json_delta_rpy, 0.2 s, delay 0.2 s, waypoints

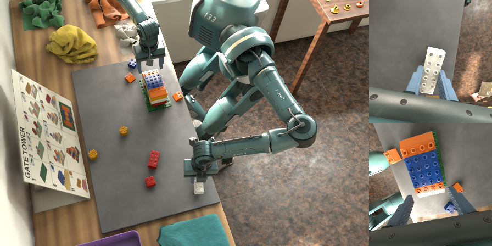R 318 -6 121, -1 0 -100, 100 -9 -1, 74. L 312 464 48, 0 1 -100, -95 31 0, 31. Base. Camera 626 932 1373, -23 -45 -86, -92 38 5

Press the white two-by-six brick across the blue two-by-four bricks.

{"right": {"position": {"x": 27.1, "y": -65.3, "z": 60.0}, "rotation": {"roll": 0.3, "pitch": -0.3, "yaw": -9.1}, "grip": 0.45}, "left": {"position": {"x": 2.6, "y": -98.5, "z": 30.0}, "rotation": {"roll": -0.1, "pitch": 0.0, "yaw": -1.1}, "grip": 0.00}, "base": {"forward": -0.5, "left": -0.2, "turn_left": 0.0}}
